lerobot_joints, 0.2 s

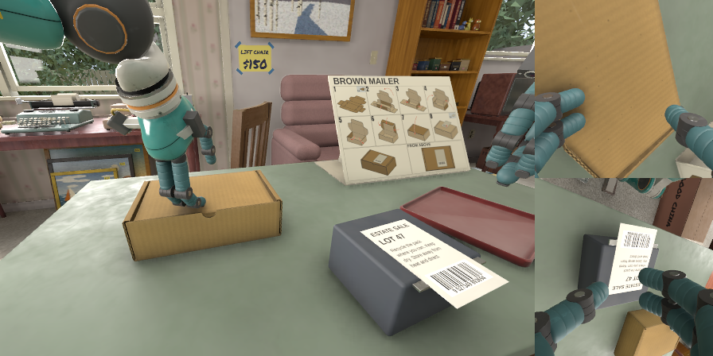R joints 103 111 -102 116 -44 64 76, 345 -331 170, -9 56 -82, -34 76 56, 25, tips 0 -22 145, 12 20 146, -12 20 146. L joints 96 43 -80 102 -125 63 62, 561 -9 103, 48 -24 -85, 75 -39 53, 68, tips 0 44 146, 12 -41 146, -12 -41 146. Torso joints 437. Base. Camera 193 -24 251, 89 -24 -39, -26 -97 0
{"right_j1.pos": 103.5, "right_j2.pos": 111.4, "right_j3.pos": -102.1, "right_j4.pos": 116.3, "right_j5.pos": -43.8, "right_j6.pos": 63.8, "right_j7.pos": 75.8, "right_grip.pos": 20, "right_thumb_x.pos": 0.0, "right_thumb_y.pos": -21.7, "right_thumb_z.pos": 145.4, "right_index_x.pos": 11.5, "right_index_y.pos": 20.4, "right_index_z.pos": 146.3, "right_middle_x.pos": -11.5, "right_middle_y.pos": 20.4, "right_middle_z.pos": 146.2, "left_j1.pos": 96.4, "left_j2.pos": 42.5, "left_j3.pos": -80.3, "left_j4.pos": 101.7, "left_j5.pos": -125.2, "left_j6.pos": 63.3, "left_j7.pos": 61.9, "left_grip.pos": 54, "left_thumb_x.pos": 0.0, "left_thumb_y.pos": 44.1, "left_thumb_z.pos": 145.7, "left_index_x.pos": 11.5, "left_index_y.pos": -40.7, "left_index_z.pos": 146.5, "left_middle_x.pos": -11.5, "left_middle_y.pos": -41.0, "left_middle_z.pos": 146.4, "t1.pos": 437.4, "forward.pos": 0.0, "left.pos": 0.0, "turn_left.pos": 0.0}

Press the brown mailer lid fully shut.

{"right_j1.pos": 103.5, "right_j2.pos": 111.3, "right_j3.pos": -101.9, "right_j4.pos": 116.1, "right_j5.pos": -43.7, "right_j6.pos": 63.9, "right_j7.pos": 75.8, "right_grip.pos": 21, "right_thumb_x.pos": 0.0, "right_thumb_y.pos": -21.7, "right_thumb_z.pos": 145.4, "right_index_x.pos": 11.5, "right_index_y.pos": 20.9, "right_index_z.pos": 146.4, "right_middle_x.pos": -11.5, "right_middle_y.pos": 20.9, "right_middle_z.pos": 146.3, "left_j1.pos": 96.1, "left_j2.pos": 42.4, "left_j3.pos": -80.5, "left_j4.pos": 101.5, "left_j5.pos": -125.6, "left_j6.pos": 63.0, "left_j7.pos": 62.0, "left_grip.pos": 57, "left_thumb_x.pos": 0.0, "left_thumb_y.pos": 44.2, "left_thumb_z.pos": 145.7, "left_index_x.pos": 11.5, "left_index_y.pos": -44.7, "left_index_z.pos": 146.3, "left_middle_x.pos": -11.5, "left_middle_y.pos": -44.3, "left_middle_z.pos": 146.3, "t1.pos": 437.0, "forward.pos": -0.1, "left.pos": 0.0, "turn_left.pos": 0.0}
